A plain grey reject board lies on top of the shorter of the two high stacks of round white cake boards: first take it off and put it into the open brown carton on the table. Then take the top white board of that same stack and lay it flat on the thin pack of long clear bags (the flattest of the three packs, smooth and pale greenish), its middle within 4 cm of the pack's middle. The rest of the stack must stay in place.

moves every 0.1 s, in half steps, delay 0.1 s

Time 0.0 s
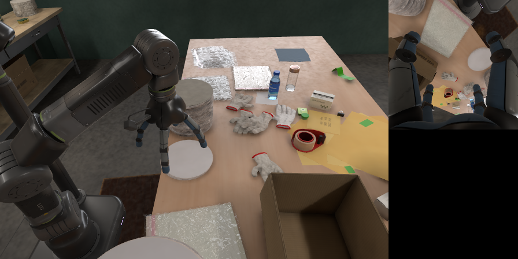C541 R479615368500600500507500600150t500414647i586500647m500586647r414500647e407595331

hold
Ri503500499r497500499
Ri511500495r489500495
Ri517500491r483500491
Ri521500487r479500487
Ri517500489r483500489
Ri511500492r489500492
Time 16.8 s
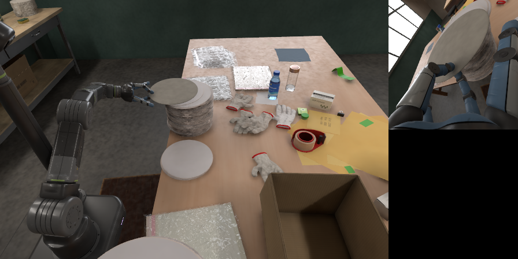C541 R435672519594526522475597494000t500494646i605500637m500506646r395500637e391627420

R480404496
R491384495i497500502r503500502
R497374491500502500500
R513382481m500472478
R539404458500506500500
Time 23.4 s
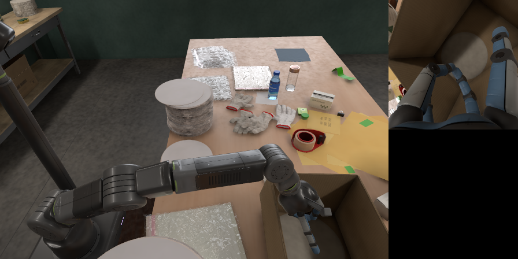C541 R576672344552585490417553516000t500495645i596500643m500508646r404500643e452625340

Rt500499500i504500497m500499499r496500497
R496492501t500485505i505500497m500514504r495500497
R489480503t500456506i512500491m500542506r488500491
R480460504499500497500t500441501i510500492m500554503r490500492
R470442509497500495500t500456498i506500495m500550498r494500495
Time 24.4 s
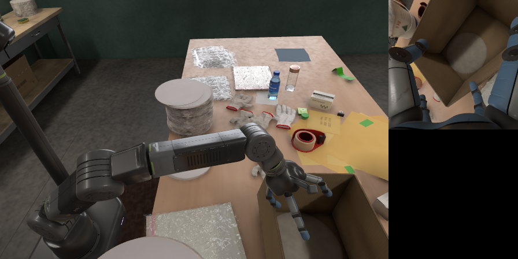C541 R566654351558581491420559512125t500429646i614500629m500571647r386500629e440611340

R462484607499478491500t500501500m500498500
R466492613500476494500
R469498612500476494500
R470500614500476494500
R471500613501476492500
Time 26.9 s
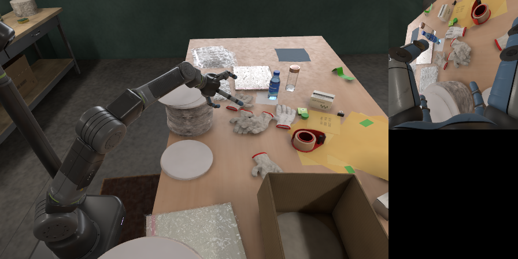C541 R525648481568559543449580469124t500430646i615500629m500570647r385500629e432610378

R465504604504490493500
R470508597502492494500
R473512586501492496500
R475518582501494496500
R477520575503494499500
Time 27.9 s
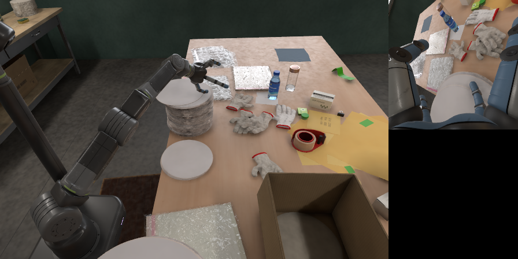C541 R513653518566555551457584467124t500430646i615500629m500570647r385500629e432630405

hold
hold
R498508499
R498516499
R498520499
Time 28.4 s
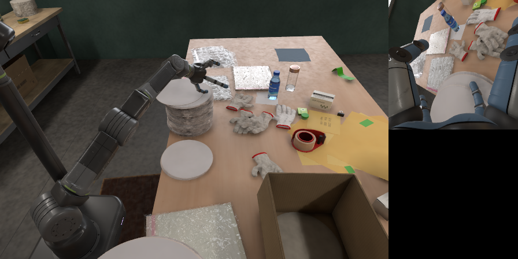C541 R513655519566554551457584467124t500430646i615500629m500570647r385500629e432631405

R497518501
R493512502
R491508503
R484502505
R476500509
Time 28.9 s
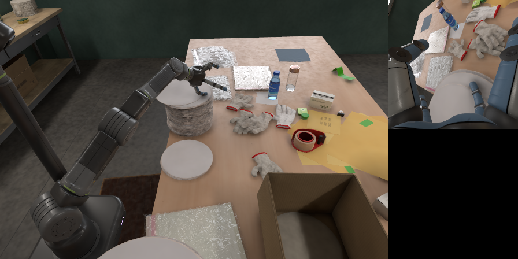C541 R512658519566554551457584467123t500430646i615500629m500570647r385500629e432630404

R466500512
R465500511m500501500
R467500510
R474500508499500502500
R484500505
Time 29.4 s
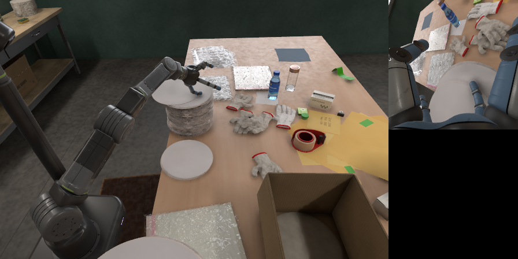C541 R504658522566554551457584466123t500430647i615500629m500569647r385500629e429627404

R492496504
R497486501
R496478501t500503500m499498500
R477476499501502498500t500508500m500492500
R450482498501506498500t500512500m500488500
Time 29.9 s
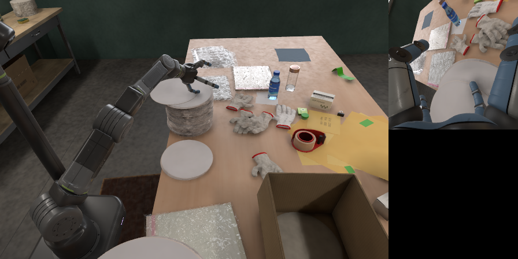C541 R503655522566555551457584466121t500432646i615500629m500569647r385500629e428627405

R418486498501512498500m500488500
R399486498503514497500t500506500m500488500
R384488499503516497500t500504500m500488500e433454499
R379492497504516495500t500504500m500488500
R374496498502518494500t500506500m500488500
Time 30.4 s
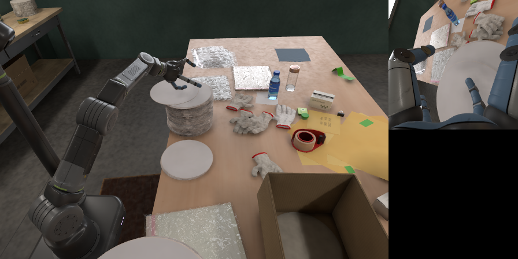C541 R482652521572552546456585472091t500444647i615500629m500551647r385500629e419618403

R377500497502518494500t500508500m500489500
R376502499502518494500t500512500m500495500
R377504497502516494500t500512500m500496500
R374506498502516494500t500503500m500493499
R376510499503516492500t500511497i497500502m500478494r503500502
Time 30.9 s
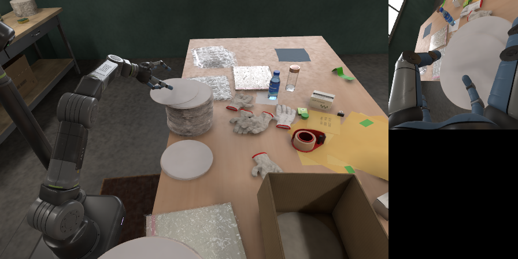C541 R451652520581547536457588481064t500459647i615500629m500539647r385500629e402613406

R378518499503518491500t500501500i499500500m500498500r501500500
R387532498504518489500t500511498i497500502m500490497r503500502
R420562499506518483500t500499501i502500498m500511502r498500498
R456588498505516479500i502500499r498500499
R485594499506514477500
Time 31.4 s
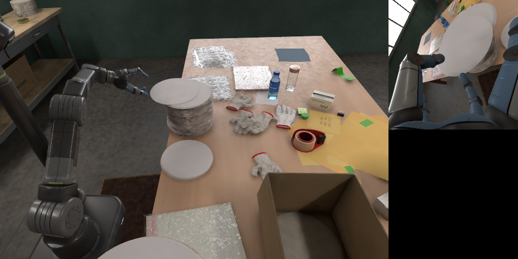C541 R430659519588538527463592489050t500465646i613500630m500531645r387500630e392618413

R496580499504510480500t500498501m500504501
R502556501503506486500
R502538501501504492500
R502518501501502496500
hold
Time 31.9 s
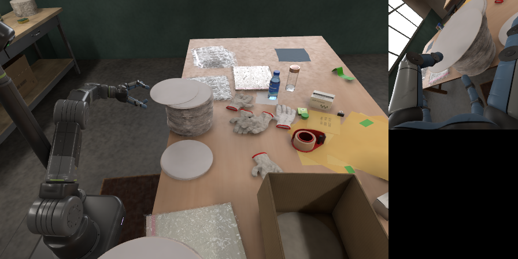C541 R429674519594526522475597494060t500462647i615500629m500538646r386500629e388628421

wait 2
R503500499t500505500m500496500
R506500500
R512500502t500505500m500496500
R518500504t500505500m500496500
R521500505t500505500m500496500
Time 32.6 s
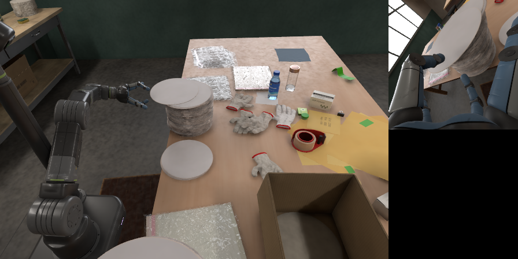C541 R430674519594526522475597494052t500467647i614500629m500534646r386500629e388628421

R524500504t500505500m500496500
R526500504t500505500m500496500
R526500504t500505500m500496500
R525500506t500505500m500496500
R523500506t500505500m500496500
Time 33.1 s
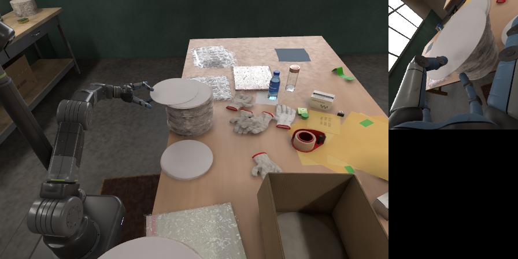C541 R435674520594526522475597494038t500475647i614500629m500529646r386500629e391629421

R520502504t500505500m500496500
R514502503t500505500m500496500
R508500501t500505500m500496500
Rt500505500m500496500
Rt500505500m500495500
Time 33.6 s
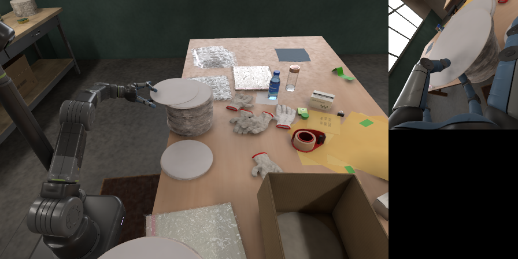C541 R440674521594526522475597494025t500482647i614500629m500523646r386500629e392630421

R500500500t500505500m500495500
Rt500505500m500495500
Rt500505500m500495500
Rt500505500m500495500
Rt500505500m500495500
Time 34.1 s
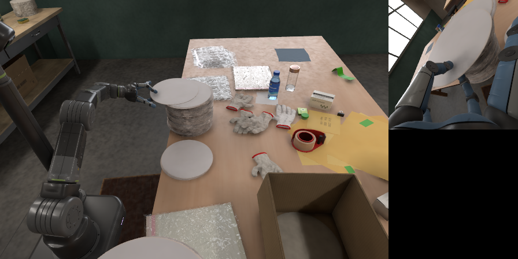C541 R440674521594526522475597494011t500490647i614500629m500517647r386500629e392630421

Rt500500499m500495500
Rm500495500
Rm500495500
Rm500494500
Rm500494500
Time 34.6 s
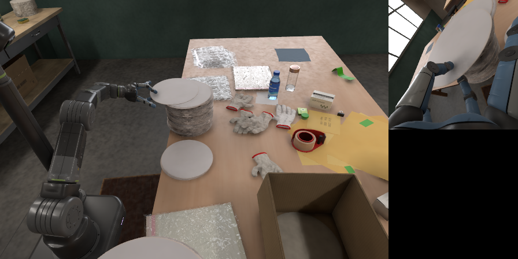C541 R440674521594526522475597494003t500491647i614500629m500510647r386500629e392630421

Rt500510495i499500501m500486491r501500501
R492496497t500520487i496500504m500474479r504500503
R482488496t500526481i493500506m500466469r507500506
R472468495i493500506r506500505
R470444494t500523483i493500505r506500505
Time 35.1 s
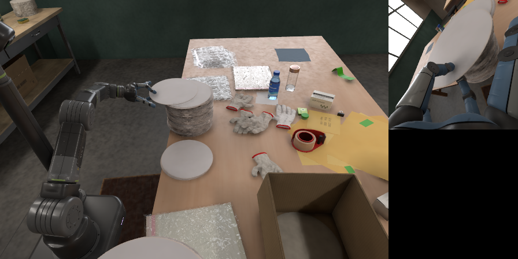C541 R438674521594526522475597494000t500494645i611500632m500506646r389500632e392629421

R477412494t500523484i493500505r506500505
R485390495m500466471r506500504
R494378494500502500500i493500504
R501380484500504500500t500524483m500467472r504500502
R520398458499508502500t500524482i495500503m500468473r505500503
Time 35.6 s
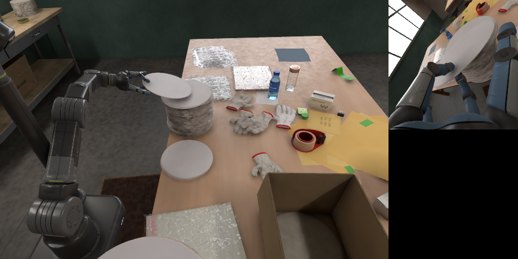C541 R434654519594526522474596494000t500493645i601500639m500505645r398500639e390623417

R539424429499512502500i494500503r506500503
R554456406499516504500r506500503
R560476398499518504500
R565492393501520504500i496500502r505500502
R565500393501520504500
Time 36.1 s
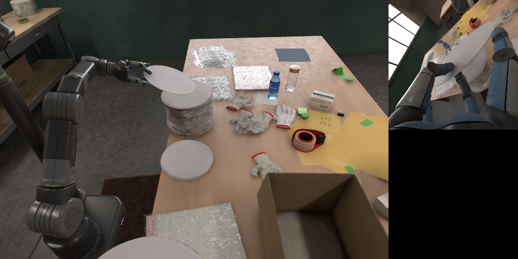C541 R442638503595528513472596496000t500493645i593500644m500505645r406500643e394610405

R565502393501522504500
R563504393499522504500
R563504393499522504500
R561508392499520504500
R558510391500520506500
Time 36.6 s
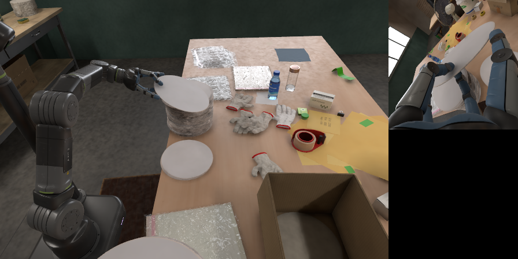C541 R459638476595532496469595501000t500493645i591500645m500505645r409500644e397599387

R554514389500522506500
R550518388501522504500
R548522387501524504500
R542524386501524504500t500525481i499500500m500469474r501500501
R540528387502524507500
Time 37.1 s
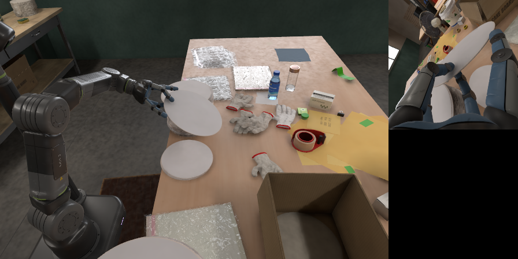C541 R470642452592535482466594507000t500493645i590500645m500505645r409500644e397594377

R536532386503524505500
R532536384503524505500
R526538384501524504500
R523540386500524506500
R521544387502526507500
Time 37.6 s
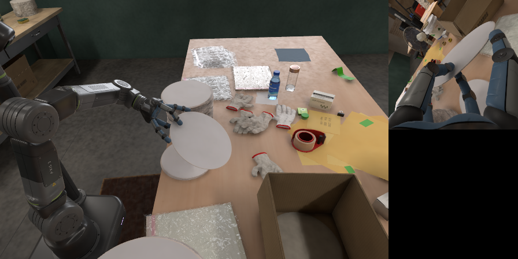C541 R479651422585539464464592516000t500493645i590500645m500505645r410500645e394591366

R519548386503526505500
R515550387503526505500
R510550387503526505500
R510552389503524505500
R510552387503524505500
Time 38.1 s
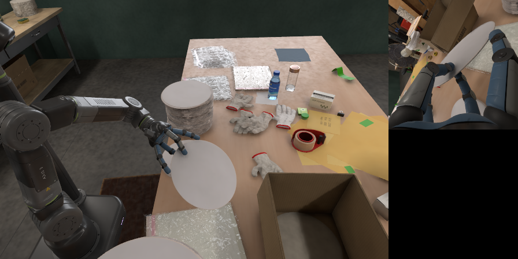C541 R482661398575543450464590524000t500493645i590500645m500505645r410500645e393590361

R510552387503524505500
R508552387505526504500m500469475
R509552391505526504500
R508550395503524503500
R507542410503520503500
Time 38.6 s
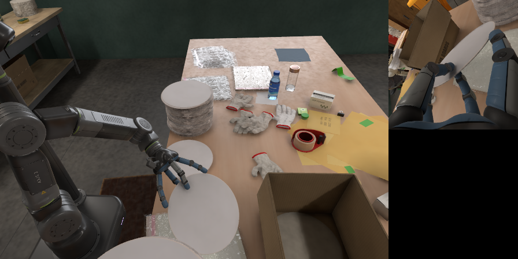C541 R485673372562547438467588534000t500493645i590500645m500505645r410500645e393590358

R506534426503516503500
R504522449501512503500
R503516467
R501508484500504500500
hold
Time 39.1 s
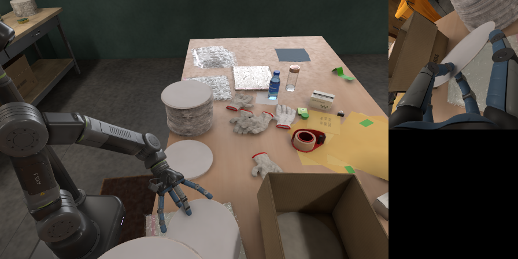C541 R486681356553550431469587539000t500493645i590500645m500505645r410500645e396590358

hold
hold
R495508509502500501500t500526480m500470476
R487518519503500503500
R477532532505498504500
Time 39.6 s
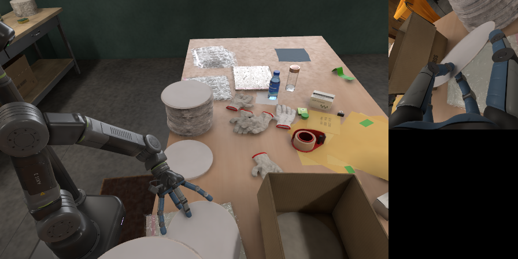C541 R485682355552551431469586540000t500493645i590500645m500505645r410500645e396590358

R470544540508498507500t500520486m500476483
R466558546512500508500t500507496m500491495
R466564544513500511500t500499500m500501500
R467570542517500512500t500499500m500501500
R470570539520500515500t500498499m500501499
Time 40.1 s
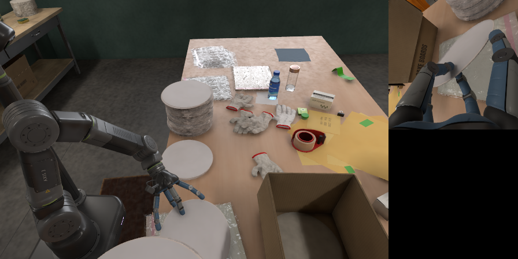C541 R478694365549559436464581546000t500491646i590500645m500507646r410500645e399591362

R475570532523500518500t500498499m500501499
R481566525527500522500t500494500i505500498m500506500r495500498
R487562515528500522500t500488501i513500493m500514501r486500492
R492554510530500523500t500490501i514500492r486500492
R496548505530500523500i513500492m500508501r487500492
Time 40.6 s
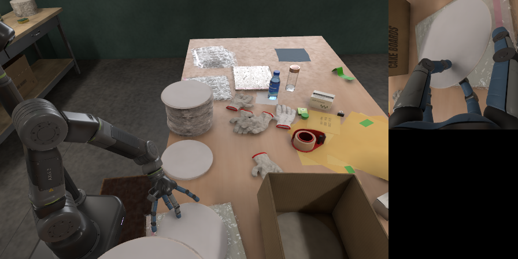C541 R473711371537579451452562562023t500480646i600500640m500519646r399500640e403592364

R499540504529500520500i512500491r488500491e504500495
R499532502525500519500i510500492r491500493
R499524502522500516500i508500494
R500514500515500511500
Rr497500497
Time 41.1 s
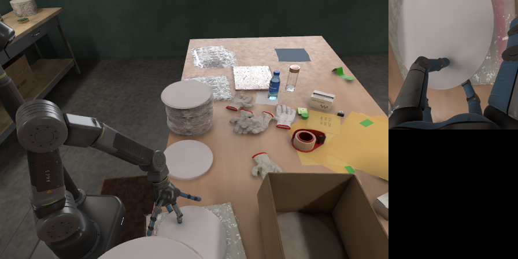C541 R472719373526591466445543572027t500479646i614500630m500522647r388500631e404592363

hold
R500500500
Rr497500497
Rt500497500m500503500
R500506500502500501500
R499510502505500504500
R496510505t500496500m500504500
